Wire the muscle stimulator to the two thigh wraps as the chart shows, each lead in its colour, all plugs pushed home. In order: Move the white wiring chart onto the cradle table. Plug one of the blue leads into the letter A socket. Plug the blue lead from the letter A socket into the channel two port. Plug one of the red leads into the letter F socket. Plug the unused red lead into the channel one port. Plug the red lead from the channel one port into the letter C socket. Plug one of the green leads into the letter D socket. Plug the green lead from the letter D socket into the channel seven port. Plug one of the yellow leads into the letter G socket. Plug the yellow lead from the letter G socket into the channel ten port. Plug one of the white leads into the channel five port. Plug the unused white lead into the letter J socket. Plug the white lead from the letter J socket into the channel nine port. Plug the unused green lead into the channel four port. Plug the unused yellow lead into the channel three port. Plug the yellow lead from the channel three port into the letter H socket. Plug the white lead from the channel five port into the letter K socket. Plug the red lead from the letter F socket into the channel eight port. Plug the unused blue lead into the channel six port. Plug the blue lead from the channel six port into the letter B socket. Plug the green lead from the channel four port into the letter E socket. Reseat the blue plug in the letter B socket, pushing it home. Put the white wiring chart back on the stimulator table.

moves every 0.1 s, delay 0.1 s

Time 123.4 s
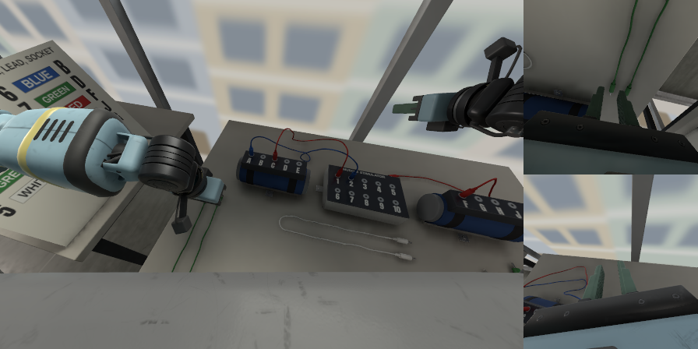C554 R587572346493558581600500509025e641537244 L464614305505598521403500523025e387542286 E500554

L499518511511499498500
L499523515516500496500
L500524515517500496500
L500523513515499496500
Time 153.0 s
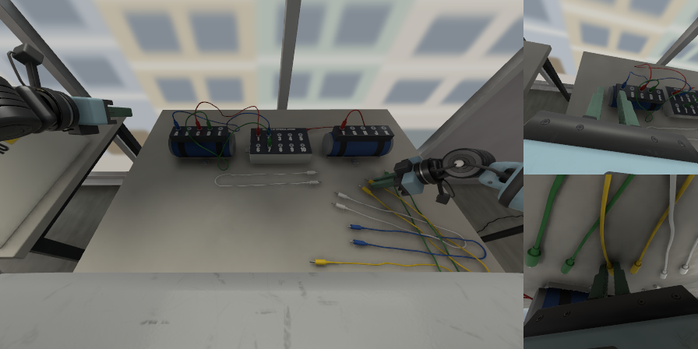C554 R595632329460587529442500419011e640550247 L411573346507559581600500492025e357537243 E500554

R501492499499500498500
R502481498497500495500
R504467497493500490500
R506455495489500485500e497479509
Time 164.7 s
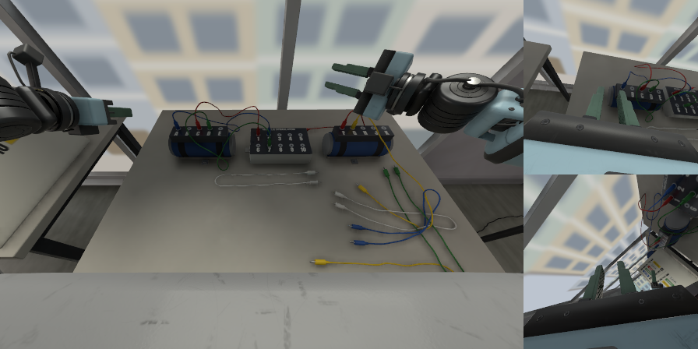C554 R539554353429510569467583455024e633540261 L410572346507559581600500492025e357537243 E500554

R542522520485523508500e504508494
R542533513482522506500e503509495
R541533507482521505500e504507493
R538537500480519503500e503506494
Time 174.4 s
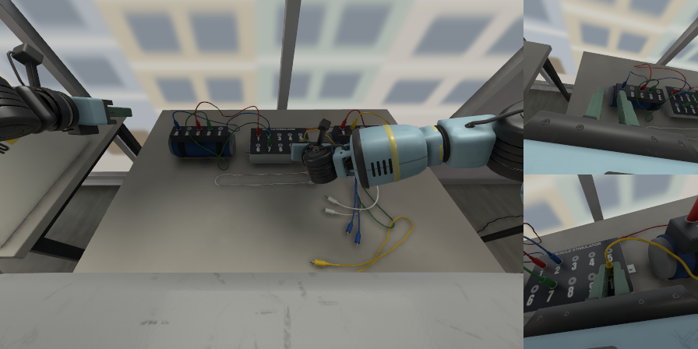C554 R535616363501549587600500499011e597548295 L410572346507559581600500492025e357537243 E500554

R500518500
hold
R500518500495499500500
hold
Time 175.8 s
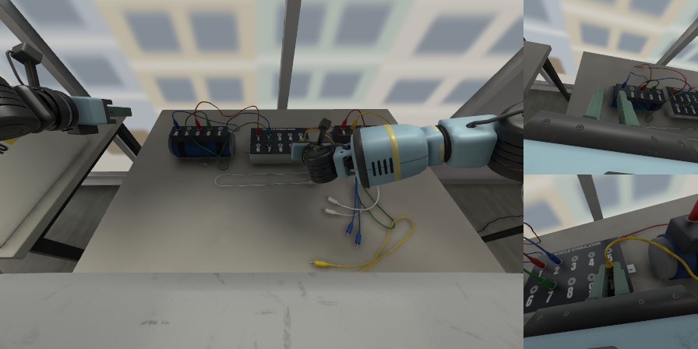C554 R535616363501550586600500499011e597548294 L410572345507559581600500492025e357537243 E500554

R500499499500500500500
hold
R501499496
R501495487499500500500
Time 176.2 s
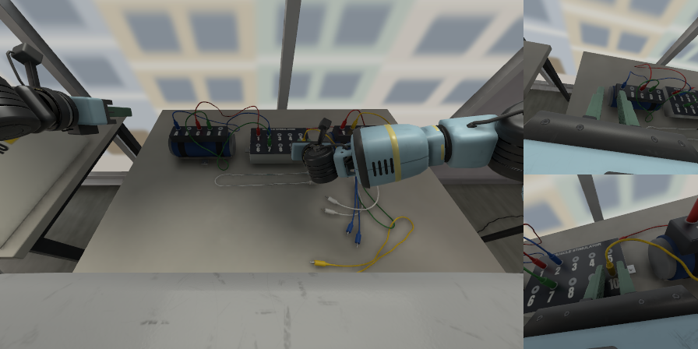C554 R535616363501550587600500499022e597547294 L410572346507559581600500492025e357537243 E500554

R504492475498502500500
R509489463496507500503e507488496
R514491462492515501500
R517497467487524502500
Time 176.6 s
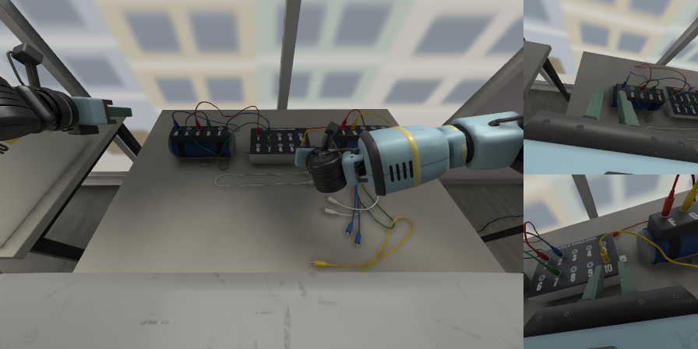C554 R538612351507554584600500491025e600544293 L410572346507559581600500492025e356537243 E500554

R517502473484530504500
R515504476483532507500
R514504477484532509500
R513504477485532510500e498505501
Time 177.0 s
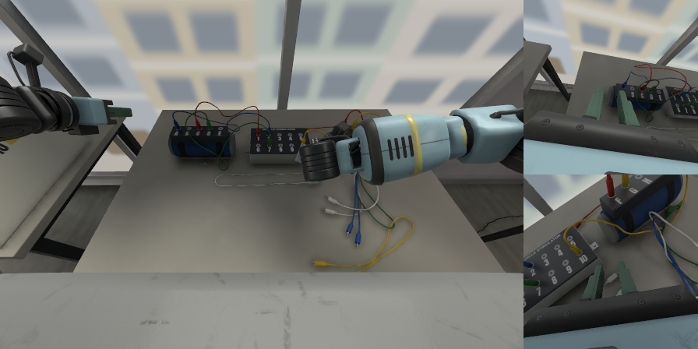C554 R545612339534573559586501450025e598544294 L410573346507559581600500492025e357537243 E500554

R512504479486532512500e502505499
R510504480488532513500e509507496
R509505480490532514500e512509494
R509504481492532516500
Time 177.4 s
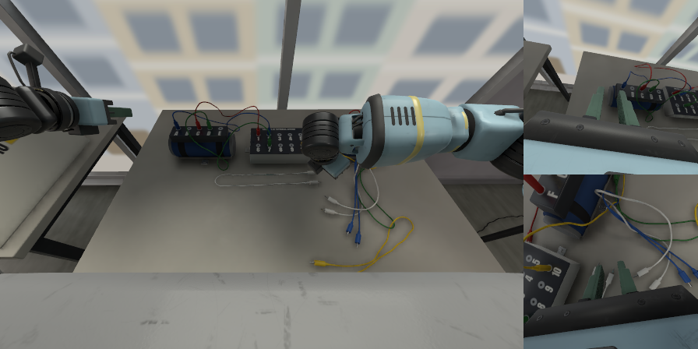C554 R550613331540587528558500418025e599547293 L411573346507559581600500492025e357537243 E500554

R508504482494531517500
R507503483496531517500
R506503483498531518500
R506503484500531518500
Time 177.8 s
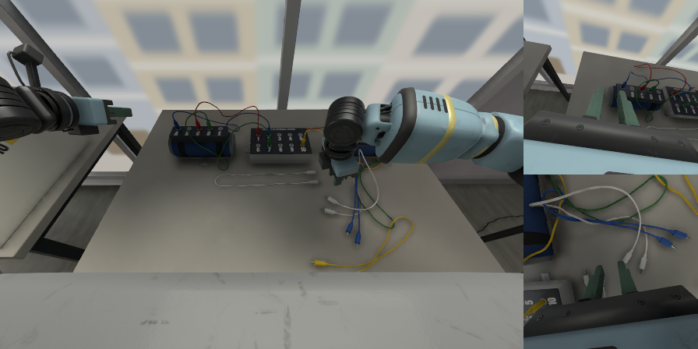C554 R553615322521598501507500400025e608551288 L410573346507559581600500492025e357537243 E500554

R508503484503531518500e533505471
R508503484505531517500
R508502485506529516500
R509502486506526514500
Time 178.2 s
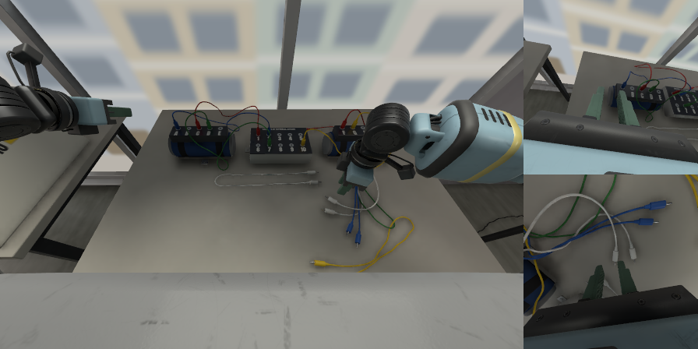C554 R557616315496600503460501408025e623554275 L410572346507559581600500492025e356537243 E500554

R508502488505520510500
R506501491504512506500
R503500496502507503500
hold
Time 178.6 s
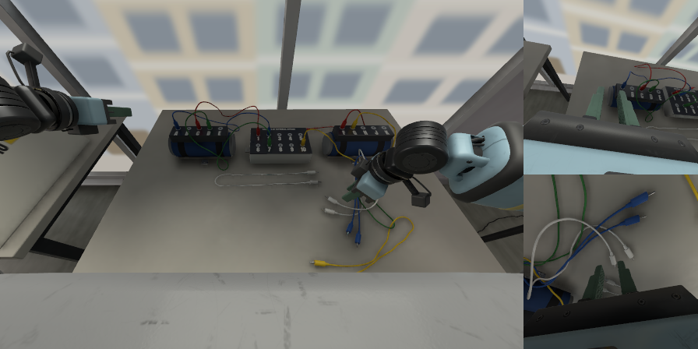C554 R560616310485598512438500421025e632556262 L410572346507559581600500492025e356537243 E500554

R500501500
hold
hold
hold
R499505501502500502500
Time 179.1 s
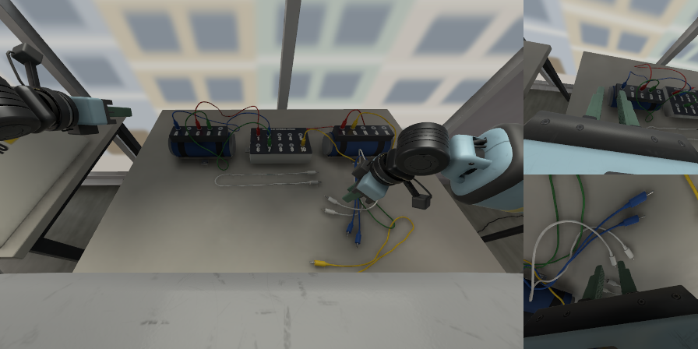C554 R560616310484598512436500423025e633556261 L410572346507559581600500492025e357537243 E500554

R497510503504499505500
R494517504508499509500
R491522506511499513500
R490524507511498514500
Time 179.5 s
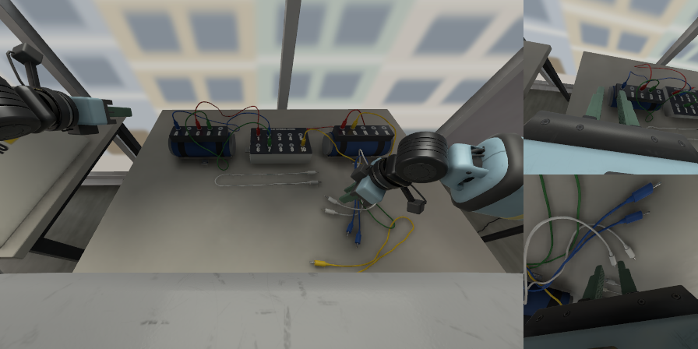C554 R559620311477595519437500422025e635558258 L411572346507559581600500492025e357537243 E500554

R491523507510498513500
R493520505506499508500
R496516503503500503500
R497511502e497502504
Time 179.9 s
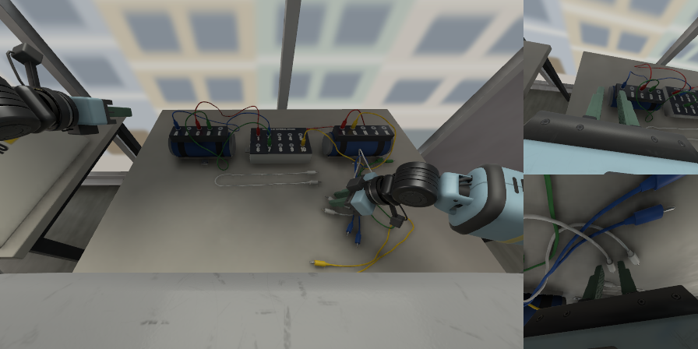C554 R555630314461587530439500421025e636563253 L410572346507559581600500492025e356537243 E500554

R498509502
R498510502
R498510501499500499474
hold
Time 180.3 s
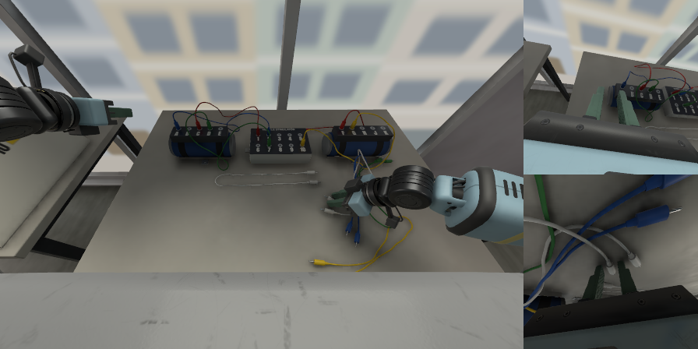C554 R555632315460586532439500421025e636563254 L410573346507559581600500492025e357537244 E500554

R500510504
hold
hold
hold
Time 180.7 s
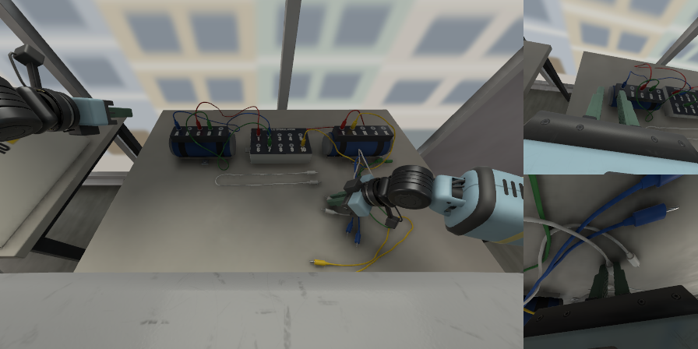C554 R554632314459586531439499421011e636563254 L411573346507559581600500492025e357537244 E500554

R502498501499500497500
R503484498496500495500
R504466496492500490500
R507456493489499485500
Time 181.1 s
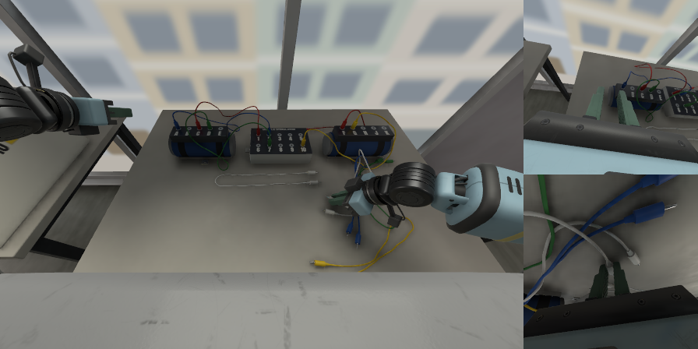C554 R555629313462588528439500421011e636562254 L410573346507559581600500492025e356537243 E500554

R507450495488495483500
R505448499489491483500e484475531
R502449504490485483500
R499453509491479484500
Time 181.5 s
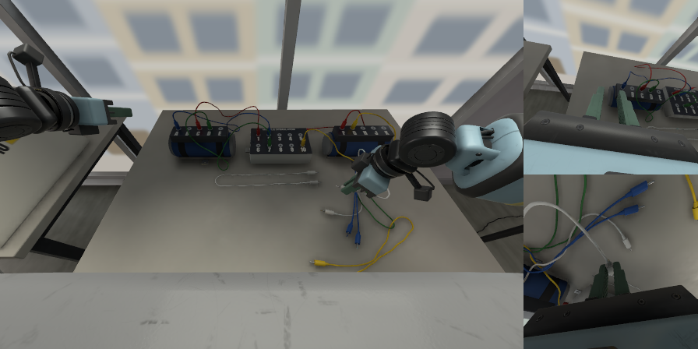C554 R557608312482598512445500417011e632553264 L410573346507559581600500492025e357537243 E500554

R497459516493475485500
R495465521495474484500
R494471524497473484500e465476531
R493475527498472484500e464467526
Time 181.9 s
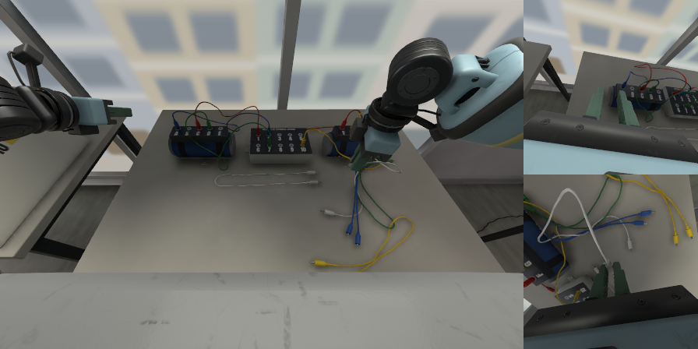C554 R556590319504600499477500403011e619544280 L410573346507559581600500492025e357537243 E500554

R492481530500472483500e464463521
R492486533502472484500e465464515
R491490535504472484500e468473512
R490493537506472485500e472483510
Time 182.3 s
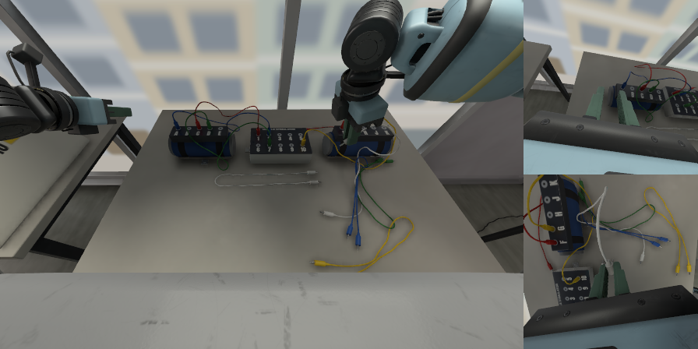C554 R552582332528596505520500402011e603529289 L410572346507559581600500492025e357537243 E500554

R489496538507471485500e476492509
R488499538509471486500e481496507
R487502539510471488500e487499505
R486504539511471489500e492503504
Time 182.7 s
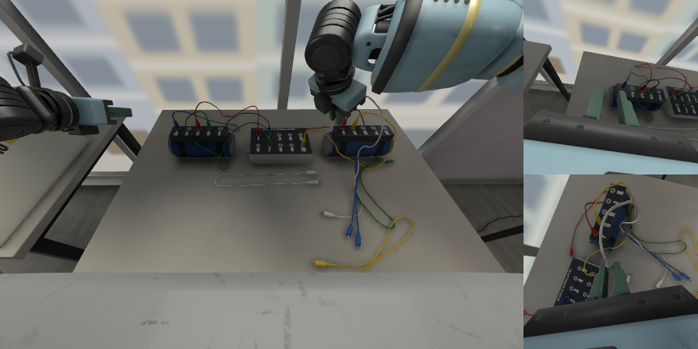C554 R548580348541586530560500420011e592523293 L410573346507559581600500492025e357537243 E500554

R485509538513471490500e498511504
R484513536514471492500
R485518533514471494500
R486526529514471495500
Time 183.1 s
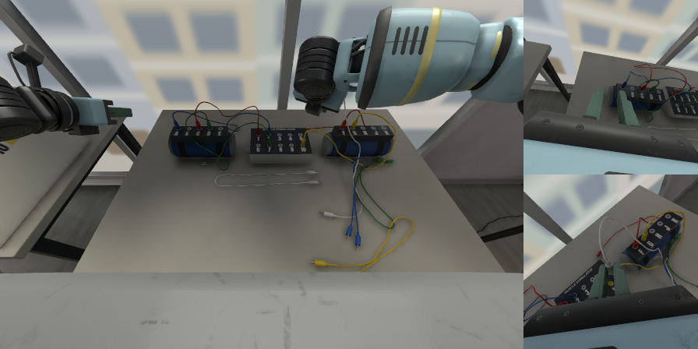C554 R541583365533572561588500452011e589527295 L410573346507559581600500492025e357537243 E500554

R488536522515472496500
R490543515514475498500
R493544507509481500500
R496539502505489501500
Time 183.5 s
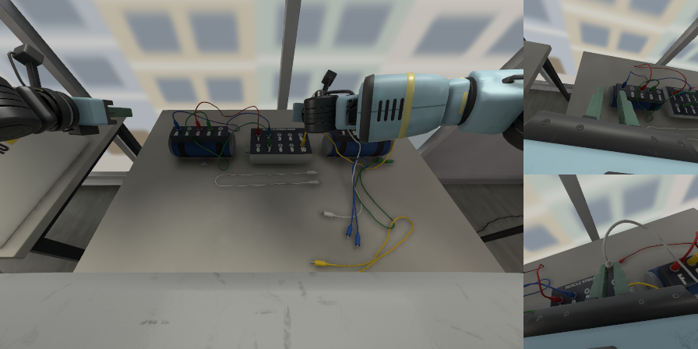C554 R536597375508554584600499491011e594537295 L410573346507559581600500492025e357537243 E500554

R498528500503495501500
R499518499
R500509499
hold
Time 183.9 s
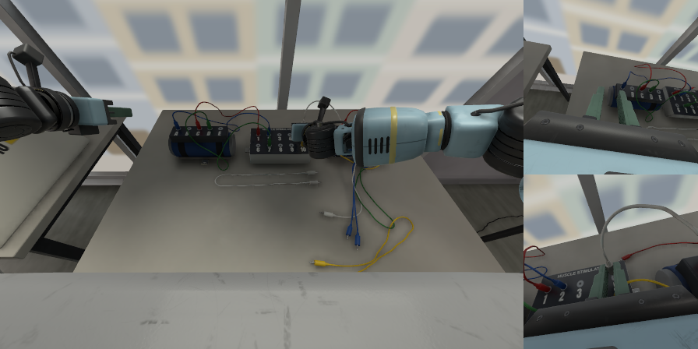C554 R535609376499550587600500501011e596547295 L410573346507559581600500492025e357537243 E500554

hold
hold
R500500500
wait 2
R500502501
R500504502
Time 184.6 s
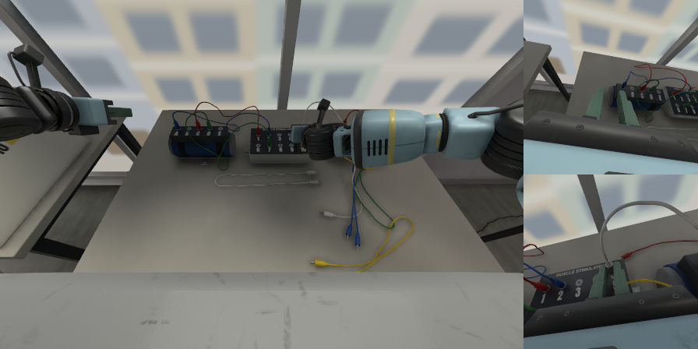C554 R535610376499550587600500501011e596547295 L410573346507559581600500492025e357537243 E500554

R500505502
R501505502
R501506502
R500506502
